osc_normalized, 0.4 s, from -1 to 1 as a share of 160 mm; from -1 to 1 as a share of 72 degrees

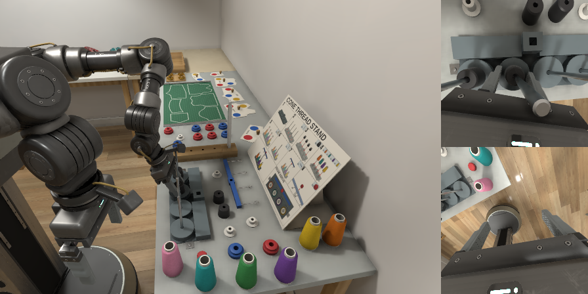R 475 -280 266, 0 0 -100, 0 -100 0, 110. L 523 107 41, 42 -1 -91, -4 -100 -1, 52. Base. Camera 694 -550 675, -3 82 -57, 100 4 1

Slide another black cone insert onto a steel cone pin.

[0.000, 0.000, 0.000, 0.000, 0.000, 0.000, -1.00, 0.000, -0.001, 0.127, 0.000, 0.000, 0.000, 0.05, 0.000, 0.000, 0.000]
